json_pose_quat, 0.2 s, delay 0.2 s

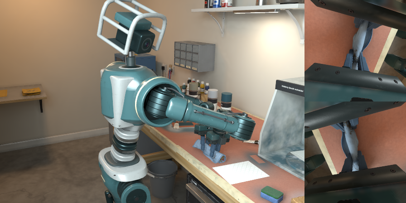R 436 -52 18, -8 14 -99, 100 -1 -9, 16. L 439 29 18, -10 -14 -98, -99 1 10, 15. Base. Camera -397 -1104 668, 41 87 -28, 90 -43 -1
{"right": {"position": [0.436, -0.052, 0.018], "rotation": [0.080, -0.710, -0.699, -0.019], "gripper": 0.016}, "left": {"position": [0.439, 0.029, 0.018], "rotation": [0.087, 0.704, -0.705, 0.014], "gripper": 0.015}, "base": [0.000, 0.000, 0.000]}

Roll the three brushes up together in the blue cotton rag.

{"right": {"position": [0.438, -0.053, 0.017], "rotation": [0.079, -0.710, -0.700, -0.018], "gripper": 0.010}, "left": {"position": [0.441, 0.030, 0.017], "gripper": 0.010}}
